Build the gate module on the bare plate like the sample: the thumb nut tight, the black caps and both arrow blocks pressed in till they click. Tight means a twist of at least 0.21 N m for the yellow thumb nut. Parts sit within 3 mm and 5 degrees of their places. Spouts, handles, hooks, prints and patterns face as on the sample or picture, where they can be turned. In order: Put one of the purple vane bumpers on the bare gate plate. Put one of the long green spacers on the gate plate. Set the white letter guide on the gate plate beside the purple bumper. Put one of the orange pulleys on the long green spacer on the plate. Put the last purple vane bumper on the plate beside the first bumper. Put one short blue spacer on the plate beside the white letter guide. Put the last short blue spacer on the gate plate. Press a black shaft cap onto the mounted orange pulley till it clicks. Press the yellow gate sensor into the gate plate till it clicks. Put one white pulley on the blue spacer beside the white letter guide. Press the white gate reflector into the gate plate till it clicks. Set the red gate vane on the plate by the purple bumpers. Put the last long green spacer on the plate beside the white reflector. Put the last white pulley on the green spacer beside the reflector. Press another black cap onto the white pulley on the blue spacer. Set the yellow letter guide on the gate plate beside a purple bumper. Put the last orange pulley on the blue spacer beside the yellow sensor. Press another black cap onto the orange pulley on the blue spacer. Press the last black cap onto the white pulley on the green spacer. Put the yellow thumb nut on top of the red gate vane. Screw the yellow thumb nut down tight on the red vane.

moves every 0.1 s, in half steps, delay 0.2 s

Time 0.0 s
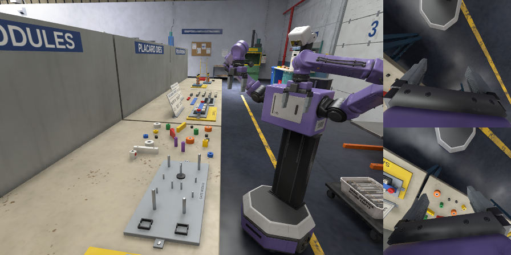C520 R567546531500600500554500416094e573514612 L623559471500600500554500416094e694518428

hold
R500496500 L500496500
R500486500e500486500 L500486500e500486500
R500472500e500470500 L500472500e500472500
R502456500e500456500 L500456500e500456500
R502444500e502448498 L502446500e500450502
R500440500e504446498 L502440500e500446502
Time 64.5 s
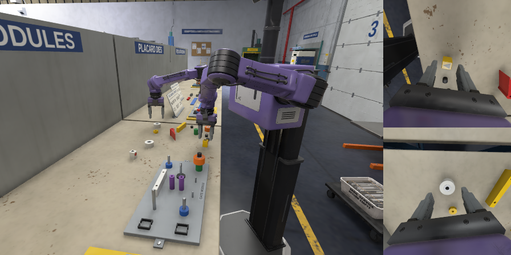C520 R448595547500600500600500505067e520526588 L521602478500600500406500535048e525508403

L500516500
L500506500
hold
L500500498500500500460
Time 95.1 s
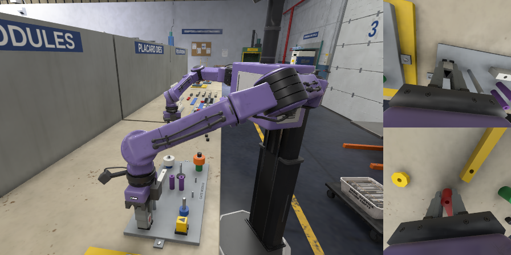C520 R475608515500600500596500528025e514527583 L470605350500600499516501599021e547518355

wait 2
L498518500
L498508500
L498502500
L498498500
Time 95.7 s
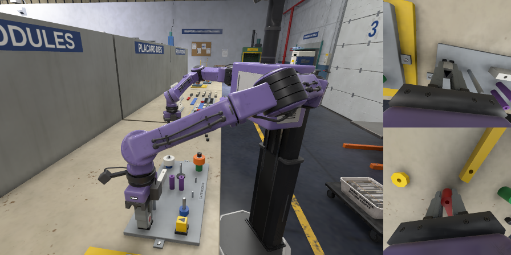C520 R475608515500600500596500528025e514528584 L470605350500600499516501599021e547518355

hold
hold
L498498500500500500514
R498502500
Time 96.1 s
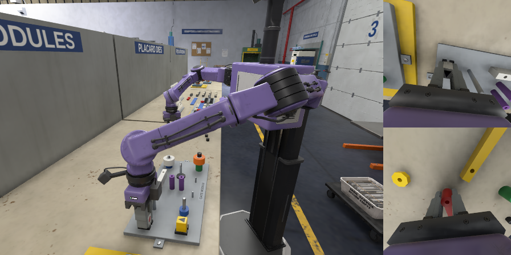C520 R475608515500600500596500528025e514528584 L470605350500600500516500599021e547518354

L500500500
hold
R500500500 L500498500
R500484500 L500484500
R500462496 L500466500
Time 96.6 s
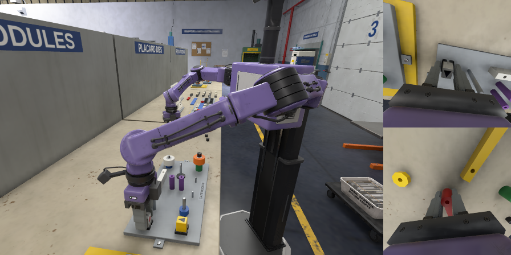C520 R474608515500600500596500528025e514528584 L470605350500600500516500599035e547518355

R502428484500502500500 L502436500
R506406464500504500500 L506412496500500500515
R511404430500508500500 L514390482
R513418398500514500500 L524386462
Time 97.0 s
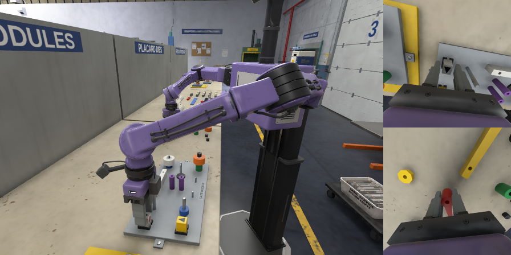C520 R474602514500600500596500527025e515526584 L470599350500600500516500599035e549515354

R517444372500516500500e421464417 L539396438
R517464358500518500500e417468401 L551418418
R519482352500518500500e419474383 L559446408
R521492352500518500500e429474375 L559466412
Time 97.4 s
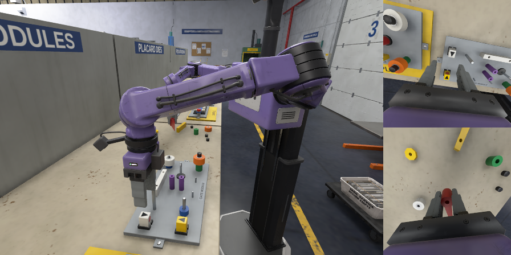C520 R477586497500600501598500520025e506519575 L474579344499600499516501599050e556505351

R521500352498518500500e441482368 L547484430
R519500352498518500500e453488362 L532494450
R519502352498518500500e467488362 L516500474
R519500352498518500500e479494358 L506500490
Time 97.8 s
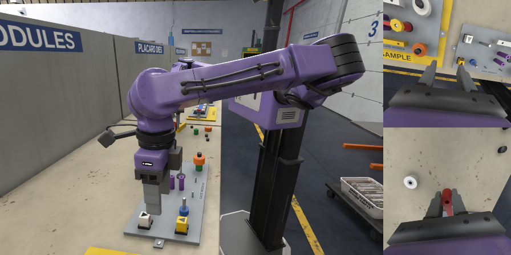C520 R481584470500600502600500508025e492514551 L485571329499600500516500599050e566502346

R519502352498518502500e493498358
R519502352496518502500e505504358
R519504352496518502500e517512358
R517504354498518500500e531514360
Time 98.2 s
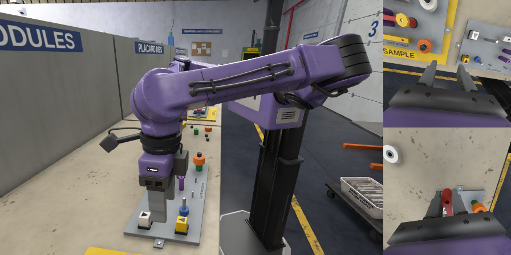C520 R486584443500600502600500497025e488512524 L487571326500600500516500599050e567503346

R515506368498514500500e539518372
R513510390e541524394
R509516426496504502500e529528430
R504520460e516524462
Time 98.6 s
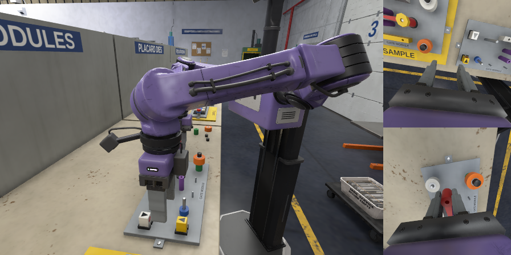C520 R490584419500600502599500487025e494514497 L487571326500600500516500599050e567503346

R500516486e506510486 L500498502
Re502502494
hold
hold
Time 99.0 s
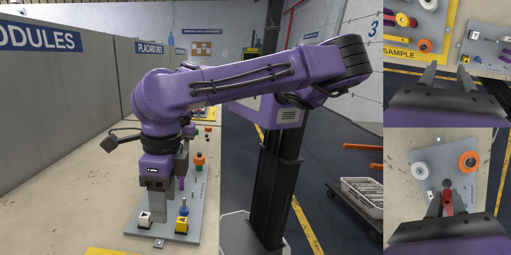C520 R492588406500600501599500484025e499518488 L487571325500600500516500599050e567503346

R498500500
hold
R498506502
R500512504
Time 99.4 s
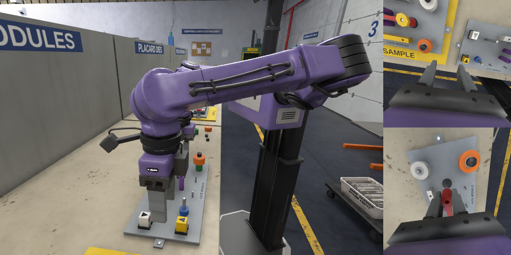C520 R492588406500600501599500484025e499518488 L487571325500600500516500599050e567503346

R500518502
R500524502
R500536500
R500548500e500528496
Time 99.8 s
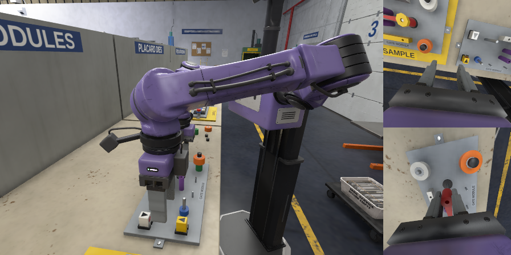C520 R491590406500600501599501484025e498519488 L487571325500600500516500599050e567503346

R500556500e500538494
R500566500
R500574500
R498556498
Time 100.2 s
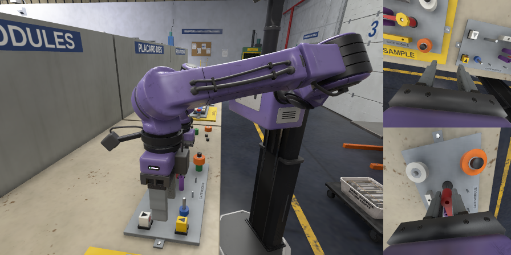C520 R492594406499600500599501484025e499522488 L487570326500600499516501599050e567502346

hold
R498500500
hold
hold
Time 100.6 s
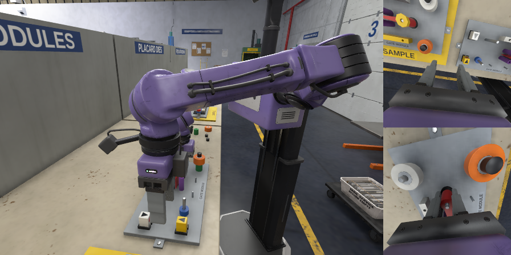C520 R492604406500600501599500484025e499527487 L487571325500600500516500599050e567503346

hold
R498502500
R498506500
R498510500
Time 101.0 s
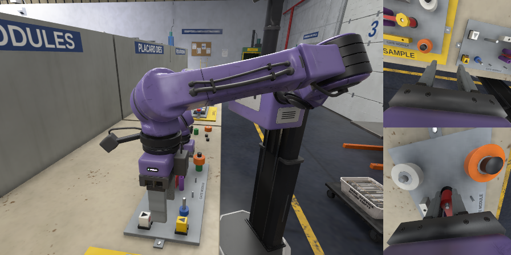C520 R492604406500600501599500484025e499527486 L487571325500600500516500599050e567502346

R500510500
hold
R500504500
hold
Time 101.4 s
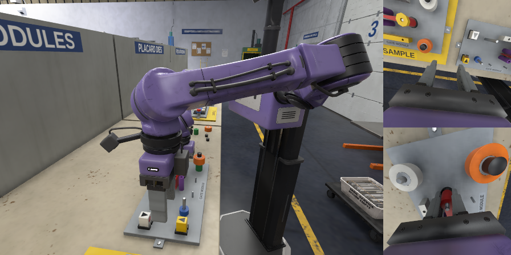C520 R492605406500600501599500484025e499528486 L487571326500600500516500599050e567502346

hold
R498504500500500500514
hold
hold
hold
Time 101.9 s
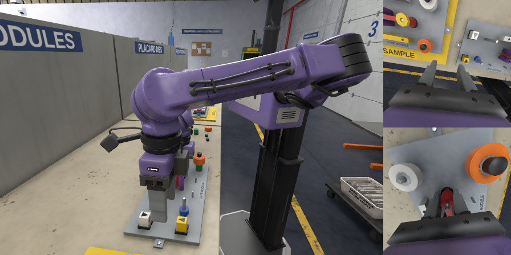C520 R491606406500600501599501484039e499528486 L487571326500600500516500599050e567502346

R502488500
R502472500
R500442500
R500412502e494454512
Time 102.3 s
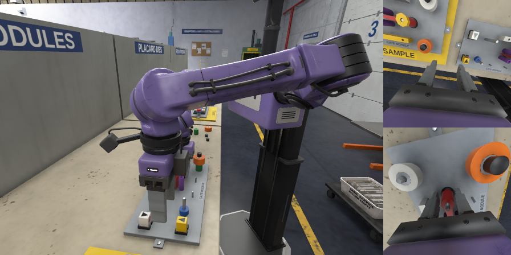C520 R491605406500600501599500484039e499528486 L487571325500600500516500599050e567502346

R498386514500500500511e490438526
R496374534e484432544
R485384566e475430572
R479408598e469442600
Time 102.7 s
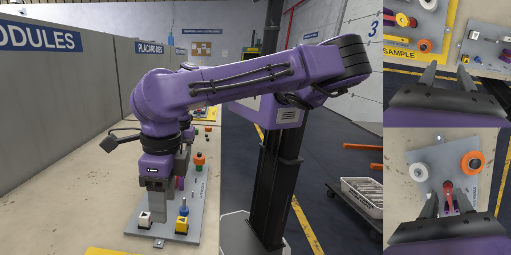C520 R491588407499600500599501484050e498520489 L487571325500600500516500599050e567503346

R475438620e471452618
R475462628e475472624
R477480612
R483492584
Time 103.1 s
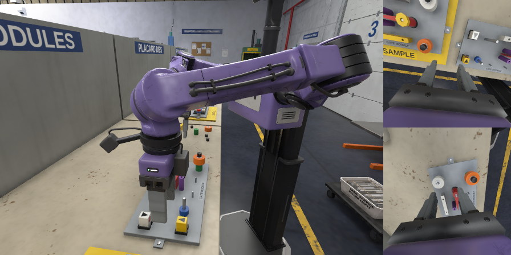C520 R487572425499600500599501484050e492508505 L487571325500600500516500599050e567503346

R490500552
R496502524
hold
hold
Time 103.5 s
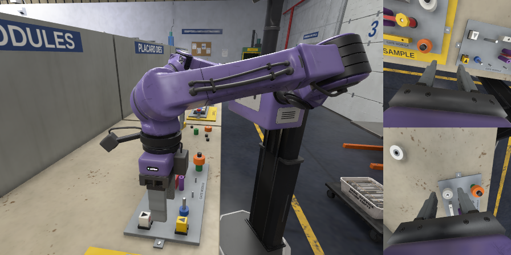C520 R484570439499600500599501484050e490505522 L487571326500600500516500599050e567503346

hold
hold
B500500498
B499500491
B497500481
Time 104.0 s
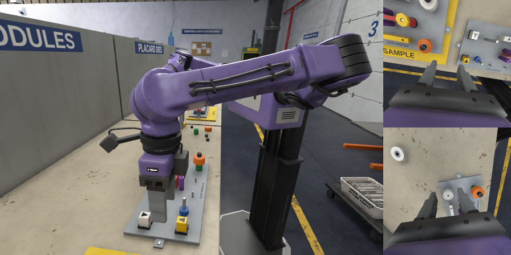C520 R484570440499600500599501484050e490505522 L487571325500600500516500599050e567503346

B495500469
R500498506 L500498506 B494500460
L498498506 B493500451
R500500504 L498498504 B492500443
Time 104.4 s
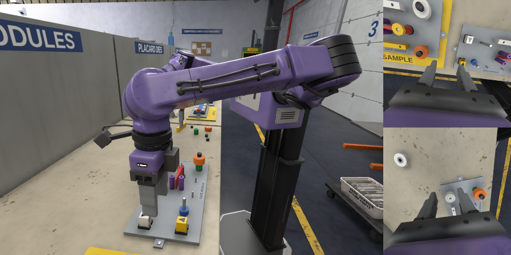C520 R483570445500600501598501479050e494505528 L481571331500600500521500598050e562503347

B490501435
L500498502 B489501429
B489501425
B489501422
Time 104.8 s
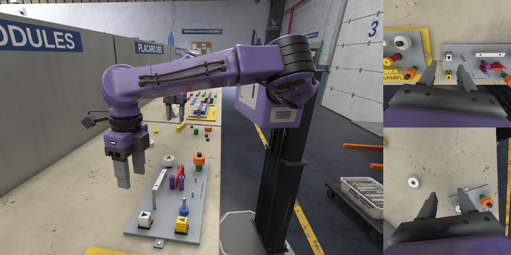C520 R483570464500600501593501464050e507505544 L462571352500600500537500593050e545503355

R500500502 L500500502 B488501419
B488501417
B488501417
R502498500 B488501419
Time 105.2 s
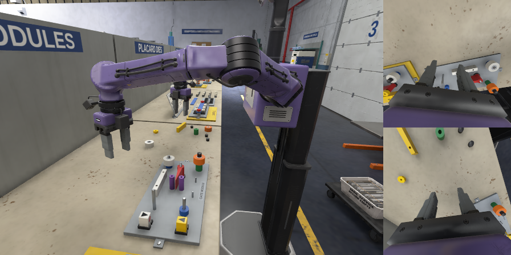C520 R489570491500600501582500443050e531505563 L443571387500600500557500582050e525502370

B488501422
B489501427
B490501432
L500500498 B491501439
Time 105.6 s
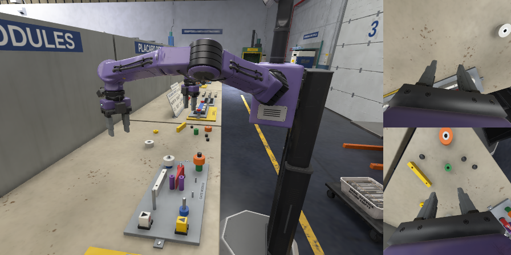C520 R502570516500600501567500426050e559505577 L432571426500600500575500566050e507503391

B492501447
L500500496 B494501456
R500500498 B495500465
B496500474
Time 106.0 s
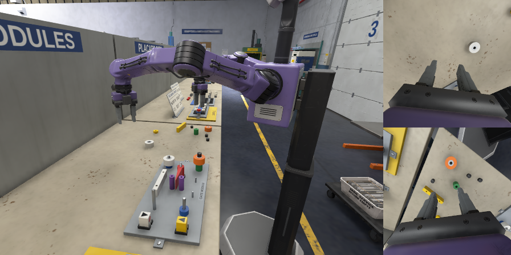C520 R515570533500600501552500415050e583505582 L430571457500600500586500552050e498503409

R498500498 B498500484
R498500496 L500500496
hold
hold
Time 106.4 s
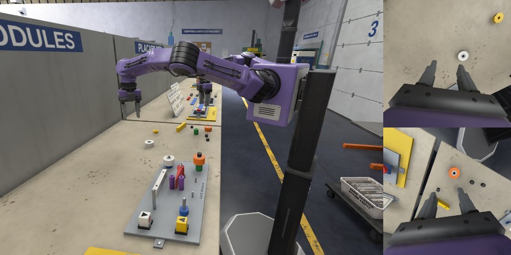C520 R522570540500600501545501411050e593505583 L431571470500600500590500544050e494503417

hold
hold
R514500514 L516502508
R526500532 L532508518
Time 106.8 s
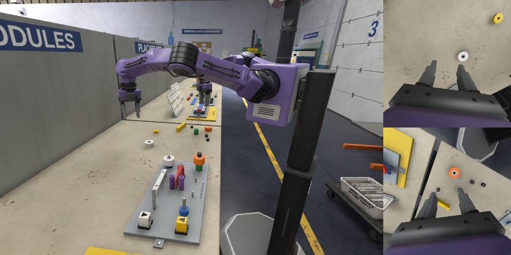C520 R522570539500600501545501411050e593505583 L431571470500600500590500544050e494503417

R548500560e560504540 L560518534500502500500
R567500583e582508551 L584524549500504500500
R583500601e606514557 L604528561500506500500
R591500611498500500500e620516553 L613530567500506500500
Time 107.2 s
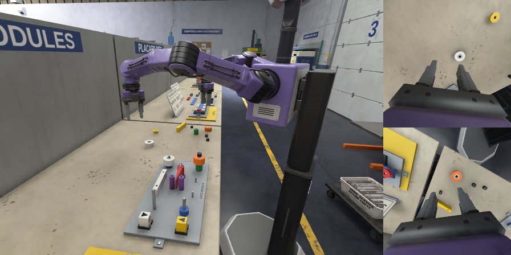C520 R526571545500600501545501411050e598505587 L436573473500600500590500544050e495502415

R595500615e624520543 L617534569500506500500
R593500615e626524533 L619536567500508498500
R589500609 L619536567500508498500
R581500599 L619534569502508498500
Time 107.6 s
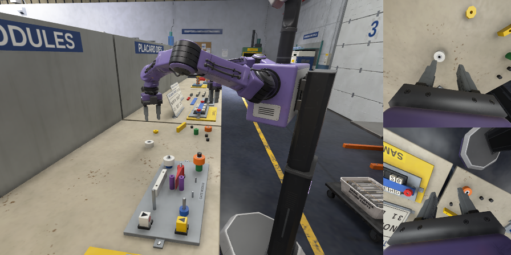C520 R541571565499600500545500411050e619508597 L456578486499600499591501541050e495501415

R563500577 L617536569502508500500
R544500554 L617536569502508500500
R524500528 L617536567500506498500
L615536567500506498500
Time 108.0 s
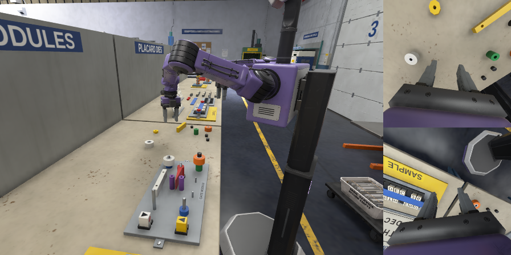C520 R556571583499600500545500411050e638512600 L478585499499600500593501536050e494501422

L609534565500506498500
L602530559502506500500
R500500500 L578522545
L554514532
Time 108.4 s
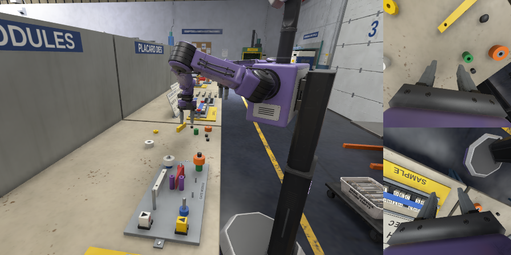C520 R559571587500600500545500411050e642513600 L499591512500600499595501532050e493502436

L528508516
L510504506500500498500
hold
hold
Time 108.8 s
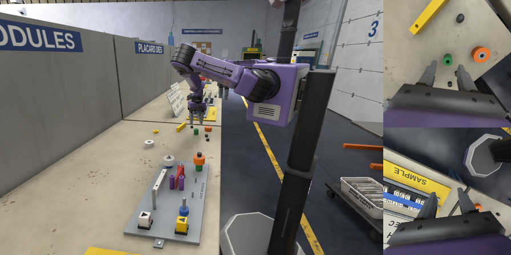C520 R559571587500600500545500411050e642513600 L510595519499600500595501531050e494503445

hold
L500516500
L500534500
L500554500
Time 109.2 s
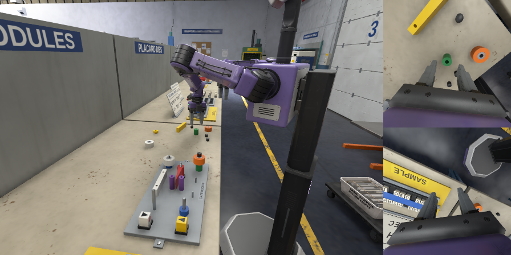C520 R559571587500600500545500411050e642513600 L510595519500600500595500531050e494503446

L498560500
L500550500
L500534500
L500516500
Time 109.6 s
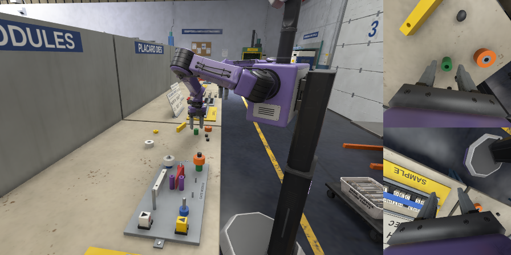C520 R559571587500600500545500411050e642513600 L510603519500600499595500531050e493507448

hold
hold
L500498500500500500460
L500500500500500500460
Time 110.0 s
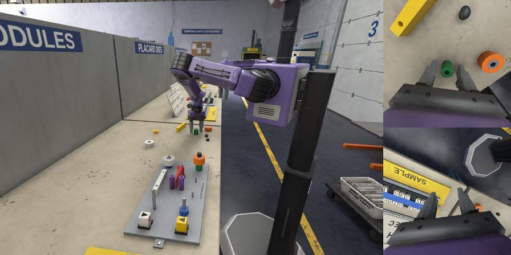C520 R559571587500600500545500411050e642513600 L510608519500600500595500531050e493510449

L500500500500500500468
hold
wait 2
L500484498
L500462496
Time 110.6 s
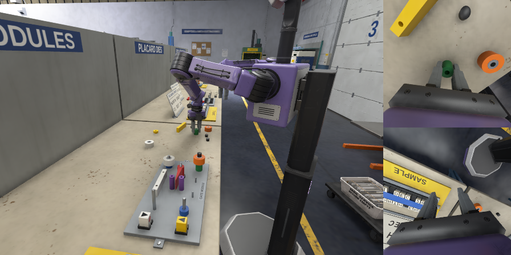C520 R559571587500600500545500411050e642513600 L510608519500600500595500531026e493510449

L498428488
L494406474
L484398444
L477406412
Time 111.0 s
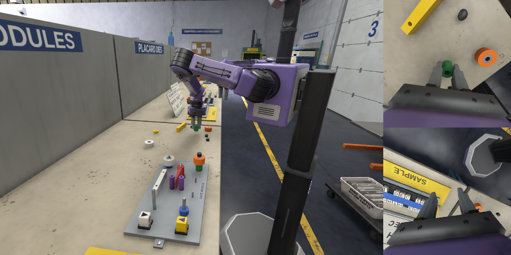C520 R559571587500600500545500411050e642513600 L510599518500600500595500531026e493506447

L469430384500498500500
L465454368
L463476360498498500500
L463488358
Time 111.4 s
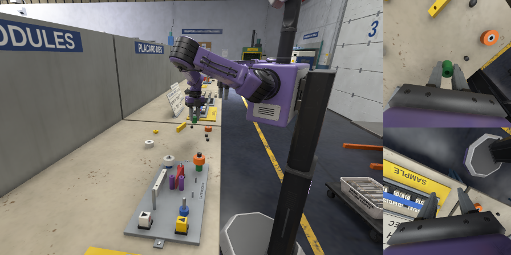C520 R559571587500600500545500411050e642513600 L506583501500600501595500531026e495498427

L463496358496498500500
L463500360
L467502370
L473502384e577688393
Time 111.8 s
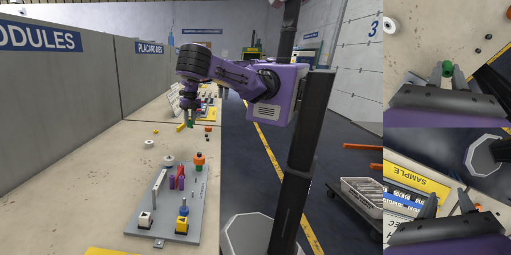C520 R559571587500600500545500411050e642513600 L499581475500600501595500532026e502504397

L475502388e591684423
L469504376496498500500e611644437
L465504362496496500500
L465502354
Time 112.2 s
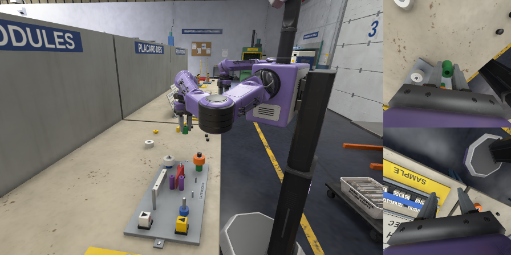C520 R559571587500600500545500411050e642513600 L494581453500600502595500532026e517536375

L463500352
L463502352496498500500
L461502354
L463502356496498500500
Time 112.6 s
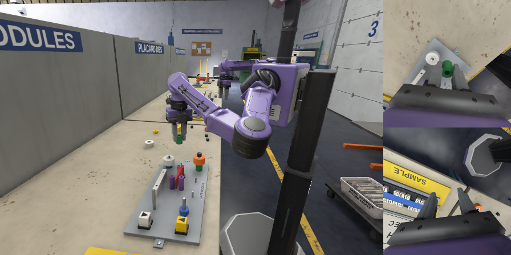C520 R559571587500600500545500411050e642513600 L488581427500600502594500533026e539549366

L463500356496498500500
L463500356
L461502356498498500500
L461504356e518488494
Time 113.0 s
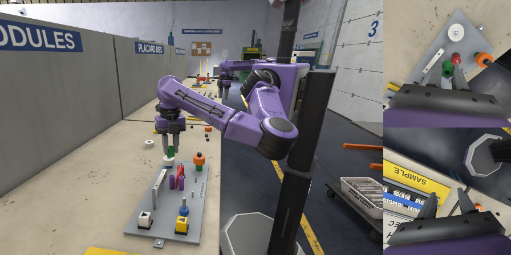C520 R559571587500600500545500411050e642513600 L483581404500600501594500534026e553548362

L465506364
L471508380
L477512408
L484518442
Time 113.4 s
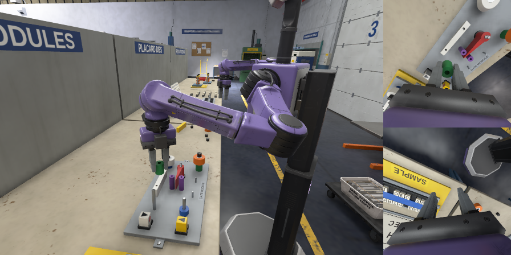C520 R559571587500600500545500411050e642513600 L476582375500600501594499535026e557545361

L492518470
hold
hold
hold
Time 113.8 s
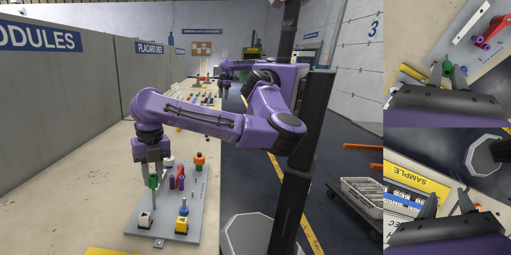C520 R559571587500600500545500411050e642513600 L474585365500600500594500535026e556544361

L500506498
L500512498500498500500
L500518498
L500522500
L500534500
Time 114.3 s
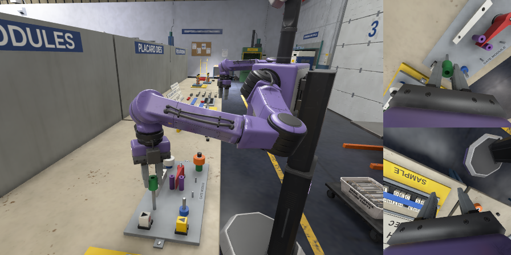C520 R559571587500600500545500411050e642513600 L474586365500600500594500535026e556545361

L500544500
L502552500
L500554500
L500554500
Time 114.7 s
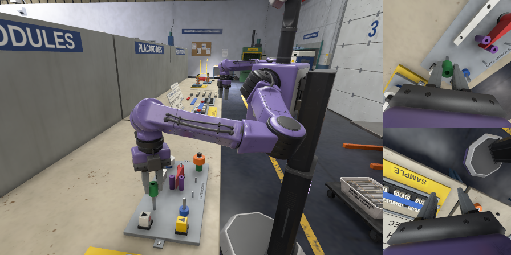C520 R559571587500600500545500411050e642513600 L474592365500600500593500536026e557547362

L500550500
L500538500e504522508
L500524500e502516506
Le502510504
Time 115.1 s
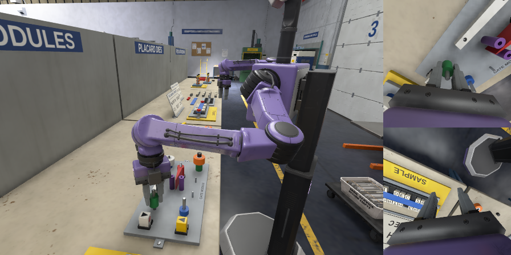C520 R559571587500600500545500411050e642513600 L474602365500600500593500536026e557551363

hold
hold
L500502500
hold
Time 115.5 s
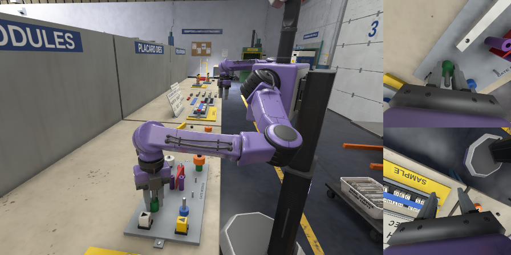C520 R559571587500600500545500411050e642513600 L474605365500600500593500536026e558553364

L500502500500500500515
hold
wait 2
L500496500
L500482500
